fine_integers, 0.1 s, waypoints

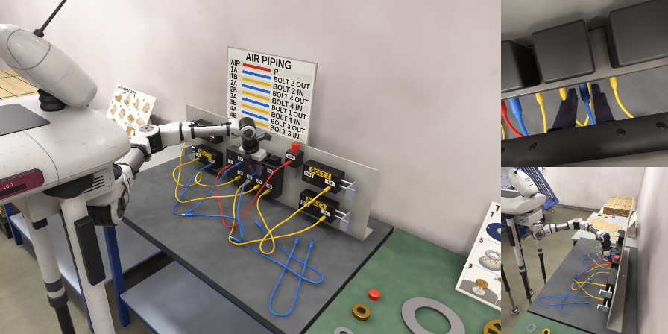R 900 -20 998, 32 0 -95, -1 -100 -1, 23. Base. Camera -150 -853 1705, 69 57 -46, 65 -76 4
89989,-2049,99792,-30956,117,-5100,2268,0,0,0

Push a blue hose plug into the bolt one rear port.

88579,-1942,102792,-30964,132,-5188,2268,52,22,-1
